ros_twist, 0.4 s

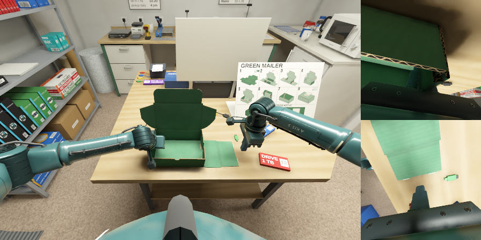R 497 -266 44, 0 0 -100, 100 -3 0, 0. L 530 114 21, 53 -2 -84, 3 100 -1, 14. Base. Head 0 43. Camera 110 0 561, 73 0 -68, 0 -100 0

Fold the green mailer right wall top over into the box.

right_twist: {linear: {x: 0.002, y: 0.002, z: -0.002}, angular: {x: 0.00, y: 0.00, z: 0.00}}
right_gripper: {position: 0.000}
left_twist: {linear: {x: 0.000, y: 0.000, z: 0.000}, angular: {x: 0.00, y: 0.00, z: 0.00}}
left_gripper: {position: 0.014}
cmd_vel: {linear: {x: 0.000, y: 0.000}, angular: {z: 0.000}}
head: {pan: 0.00, tilt: 0.00}
